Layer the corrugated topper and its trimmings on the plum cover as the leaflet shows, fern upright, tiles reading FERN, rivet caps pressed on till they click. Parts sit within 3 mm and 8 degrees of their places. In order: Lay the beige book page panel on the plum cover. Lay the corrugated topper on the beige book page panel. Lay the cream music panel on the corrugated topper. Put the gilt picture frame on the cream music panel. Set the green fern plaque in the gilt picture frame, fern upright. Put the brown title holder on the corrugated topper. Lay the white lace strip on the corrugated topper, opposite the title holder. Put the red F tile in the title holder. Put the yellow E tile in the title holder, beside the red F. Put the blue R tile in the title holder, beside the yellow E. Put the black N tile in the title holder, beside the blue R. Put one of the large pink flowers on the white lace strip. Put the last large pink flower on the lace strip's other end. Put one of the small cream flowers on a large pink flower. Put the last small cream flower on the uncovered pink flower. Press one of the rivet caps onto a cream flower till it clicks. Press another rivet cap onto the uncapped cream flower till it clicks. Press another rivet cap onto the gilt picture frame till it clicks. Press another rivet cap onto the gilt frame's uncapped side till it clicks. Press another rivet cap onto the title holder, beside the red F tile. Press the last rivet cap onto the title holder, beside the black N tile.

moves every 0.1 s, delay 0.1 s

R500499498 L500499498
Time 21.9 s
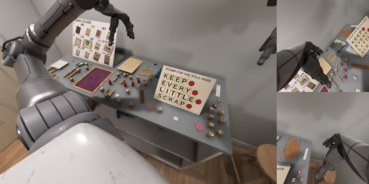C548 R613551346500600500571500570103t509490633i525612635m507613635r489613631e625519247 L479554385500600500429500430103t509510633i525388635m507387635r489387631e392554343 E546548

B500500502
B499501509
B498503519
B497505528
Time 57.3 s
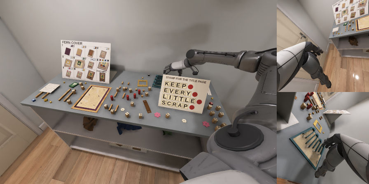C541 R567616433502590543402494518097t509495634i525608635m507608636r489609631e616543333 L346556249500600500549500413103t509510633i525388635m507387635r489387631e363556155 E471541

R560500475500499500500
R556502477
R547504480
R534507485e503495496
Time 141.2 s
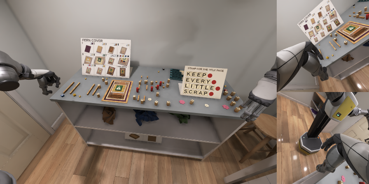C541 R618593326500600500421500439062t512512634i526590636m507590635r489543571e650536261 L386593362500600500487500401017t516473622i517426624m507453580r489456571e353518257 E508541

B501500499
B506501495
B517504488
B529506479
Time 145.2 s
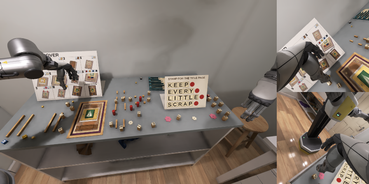C541 R618593326500600500421500439062t512512634i526590636m507590635r489543571e650536260 L408589375502600497488497401069t511494634i524407636m506410635r488410631e353528274 E508541

L559495532495497497500t502490500i500511500m500505500r500505500e529525565
L558495532495497497500t502490500i500505500m500504500r500504500
L558494533495497496500t501497500i500503500
L558495533494497496500t501497500
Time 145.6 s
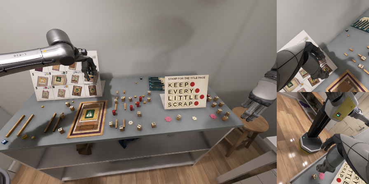C541 R618593326500600500421500439062t512512634i526590636m507590635r489543571e650536260 L436587391508599487493488401047t513482634i524418636m506419635r489418631e368541306 E508541

L557496532494496496500i500503500m500501500
L558496532494496495500t500493499i500505499m500502499
L558496531494496495500t500498500i501500500m501500500
L560496526494496495500m500499500e558502537
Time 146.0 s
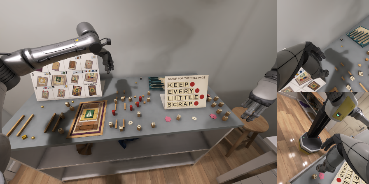C541 R618593326500600500421500439062t512512634i526590636m507590635r489543571e650536260 L457585403515597479497479402040t514478634i524422635m506420635r489419631e383544322 E508541

L561496518494496495500e556500530
L563495509495496494500i500499500e554499525
L564496500494496494500
L564496493494495494500
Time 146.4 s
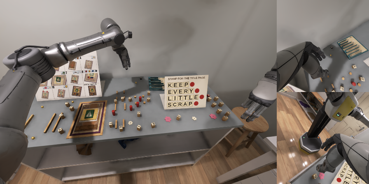C541 R618593325500600500421500439062t512512634i526590636m507590635r489543571e649536260 L484584409523593470500469405043t514479634i525419636m506419635r489419631e406544335 E508541

L563496488494495494500
L562496486495496495500
L563496486495497495500
L564496486495497495500e551497505
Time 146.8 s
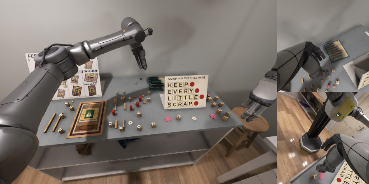C541 R618593325500600500421500439062t512512634i526590636m507590635r489543571e649536260 L511582405532587463503460408043t514479634i525419636m506419635r489419631e426545341 E508541

L563496486495496495500
L563496486496496495500
L563496486496497495500
L564495486497498496500
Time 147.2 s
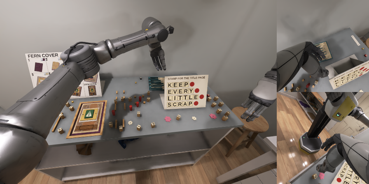C541 R618593325500600500421500439062t512512634i526590636m507590635r489543571e649536260 L539581399539582459505453412043t514479634i525419636m506419635r489419631e447544342 E508541

L563495486
L555496486500499499500
L544498488
L525506488e526499490
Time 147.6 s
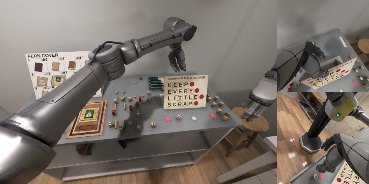C541 R618593325500600500421500439062t512512634i526590636m507590635r489543571e649536260 L564579394542580456505450413043t514479634i525419636m506419635r489419631e471541338 E508541

L508516487
L498523486
L498524485
L499519488
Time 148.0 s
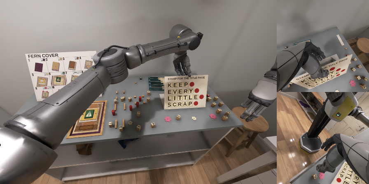C541 R618593326500600500421500439062t512512634i526590636m507590635r489543571e649536260 L569587389542580457505451413043t514479634i525419636m506419635r489419631e475544337 E508541

L500514490
L499507494
L498502497
hold
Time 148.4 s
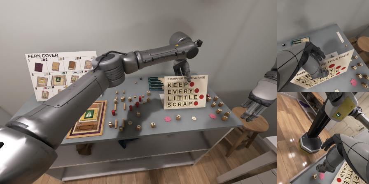C541 R618593325500600500421500439062t512512634i526590636m507590635r489543571e649536260 L569592386542580457505451413043t514479634i525419636m506419635r489419631e471549338 E508541

hold
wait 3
L497498499
hold
hold
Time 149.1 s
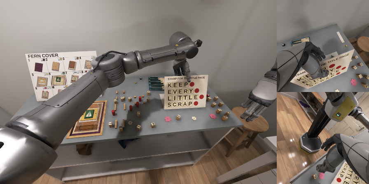C541 R618593326500600500421500439062t512512634i526590636m507590635r489543571e649536260 L569592386542580457505451413043t514479634i525419636m506419635r489419631e471549338 E508541

L499499498
hold
Lt500497500i500504500m500503500r500503500
Lt501495500i500506500m500505500r500505500
Lr500505500
Lt501496500i500506500m500505500r500505500
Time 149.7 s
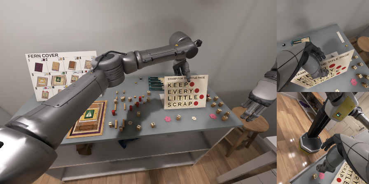C541 R618593326500600500421500439062t512512634i526590636m507590635r489543571e649536260 L569592386542580457505451413038t514476634i525423636m506422635r489422631e471549338 E508541

Lt501496500i500506500m500505500r500505500
Li500506500m500505500r500505500
Lt501496500i500506500m500505500r500505500
Lt501496500i500506500m500505500r500505500
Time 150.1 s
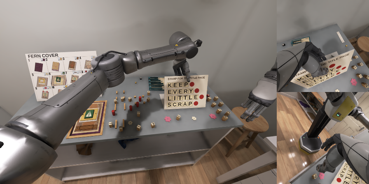C541 R618593326500600500421500439062t512512634i526590636m507590635r489543571e649536260 L569592386542580457505451413026t515472634i525430636m506428635r489428631e471549338 E508541

Lt501496500i500506500m500505500r500505500
Lt501496500i500506500m500505500r500505500
Lt501496500i500506500m500505500r500505500
Lt501496500i500506500m500505500r500505500
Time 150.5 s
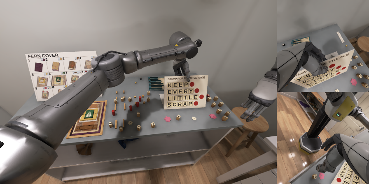C541 R618593326500600500421500439062t512512634i526590636m507590635r489543571e649536260 L569592386542580457505451413013t516466634i525438636m506435635r489435631e471549338 E508541

Lt501496500i500506499m500505500r500505500
Lt501496500m500505500r500505500
Lt501496500m500505500r500505500
Lt500499500i499500500m500500499r500505500
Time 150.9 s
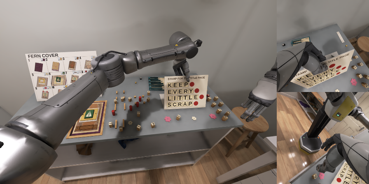C541 R618593326500600500421500439062t512512634i526590636m507590635r489543571e649536260 L569592386542580457505451413004t516463634i525445635m506441635r489441632e471549338 E508541

Lt501487495i498507497m500502498r500505500
Lt503473488i496514493m500506496
Lt504464481i495520489m499509495r500507497
Lt504466483i496520490r500508496
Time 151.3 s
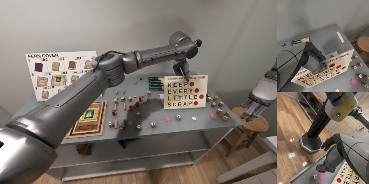C541 R618593326500600500421500439062t512512634i526590636m507590635r489543571e649536260 L569592386542580457505451413000t517459633i524445635m506444633r489445632e471549338 E508541

Lt504467483i496521490
Lt504467483m500507497
Lt503467483
Lt503466483
Lt503466483m500506497
Lt503466483
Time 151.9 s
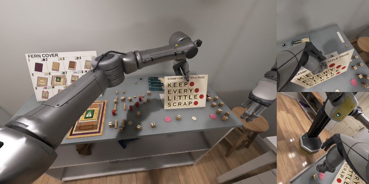C541 R618593325500600500421500439062t512512634i526590636m507590635r489543571e649536260 L569592386543580457505451413000t517459633i525446635m506446633r488446632e471549338 E508541

Lt503466483
L499497498t503466483r501508496
L499493497t503466483
L499489495t503466483
L498486494t503466483
L499481492t503466483
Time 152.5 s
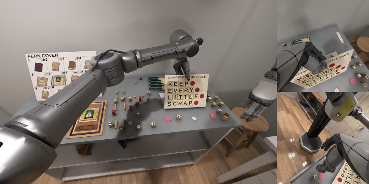C541 R618593325500600500421500439062t512512634i526590636m507590635r489543571e649536260 L569589385542580458505451413000t517459633i525446635m506446633r488447632e471548338 E508541

L500472489t503466483
L500464484t503466483
L500458480t503466483e502477499
L500461477t503466483i494521489e499478498
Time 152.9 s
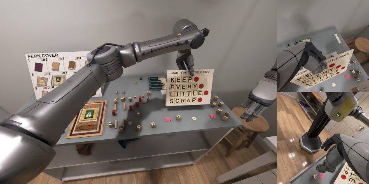C541 R618593325500600500421500439062t512512634i526590636m507590635r489543571e649536260 L569577380543580458505451413000t517459633i525446635m506446633r488447632e469543338 E508541

L501470474t503467483e501483499
L501482477t503467483e500491499
L500491488t502467483
Lt502467483
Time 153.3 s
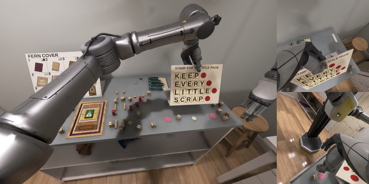C541 R618593326500600500421500439062t512512634i526590636m507590635r489543571e649536260 L570567372543580458505452413000t517459633i525446635m506446633r488447631e468536339 E508541

Lt502467483
Lt502467484
Lt502467484 B500500502
Lt502467484 B500500511
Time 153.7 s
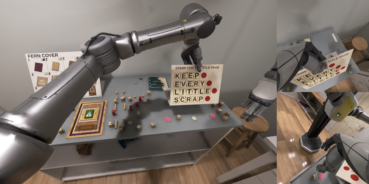C541 R618593326500600500421500439062t512512634i526590636m507590635r489543571e649536260 L571567371542580458505451413000t517459633i525446635m506446633r488447631e468535338 E508541

Lt502467484 B500500523
Lt502467484 B500500536
L497499500t502467484 B500500548
Lt502467484 B501500559
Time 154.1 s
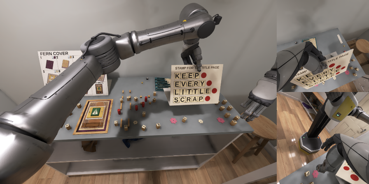C541 R617593326500600500421500439062t512512634i526590636m507590635r489543571e649536257 L570567372542580458505451413000t517459633i525446635m506446633r488447631e469535339 E508541

Lt502467484 B501499567
Lt502467484 B500499573
Lt502467484 B500500578
Lt502467484 B501500579
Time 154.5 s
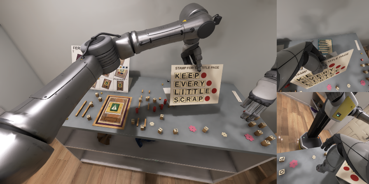C541 R618593325500600500421500439062t512512634i526590636m507590635r489543571e649536260 L570567371542580457505451413000t517459633i525446635m506446633r488447631e467535338 E508541

Lt502467484 B501500579
Lt501467484i495521488 B500500575
Lt501467484 B500500569
Lt501467484 B500499562
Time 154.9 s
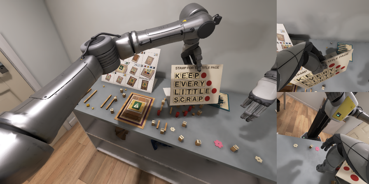C541 R618593325500600499421500439062t512512634i526590636m507590635r489543571e650536256 L571567371543580457505451413000t517459633i524446635m506446633r488447631e471535339 E508541

Lt501467484 B500499553
Lt501467484 B500500541
Lt501467484 B500500529
Lt501467484 B500500515
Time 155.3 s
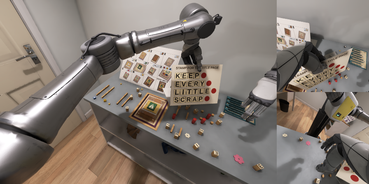C541 R618593325500600500421500439062t512512634i526590636m507590635r489543571e650536258 L571567371543580457505451413000t517459633i524446635m506446633r489448631e469535339 E508541

Lt501467484 B499497506
Lt501467484 B495490505
Lt501467484 B489480511
Lt500467484 B483470517
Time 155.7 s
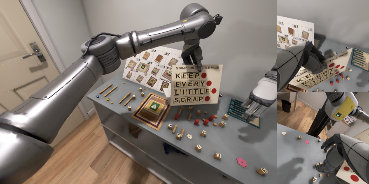C541 R618593325500600500421500439062t512512634i526590636m507590635r489543571e649536259 L571567371543580457505451413000t517459633i524446635m506446633r489448631e468535338 E508541

Lt500468484 B478462522
Lt500468484 B474454526
Lt500468484 B471448529
Lt500468484 B469443532
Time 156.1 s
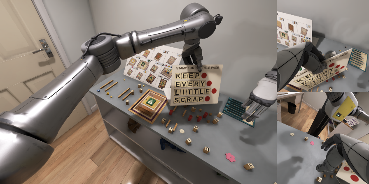C541 R618593325500600500421500439062t512512634i526590636m507590635r489543571e648536260 L571567371542580457505451413000t517459633i524446635m506446633r489448631e467535340 E508541

Lt500468484 B467441534
Lt500468484 B467440535
Lt500468484 B468441534
Lt500468484 B470444532
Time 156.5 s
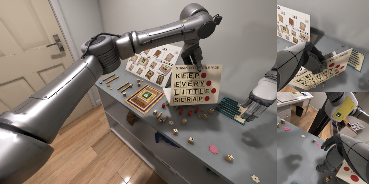C541 R618593326500600500421500439062t512512634i526590636m507590635r489543571e647536260 L571567371542580458505451413000t517459633i524446635m506446633r489448631e466535341 E508541

Lt499468484 B472449529
Lt499468484 B475456525
Lt499468484 B479463521
Lt499468484 B484473516
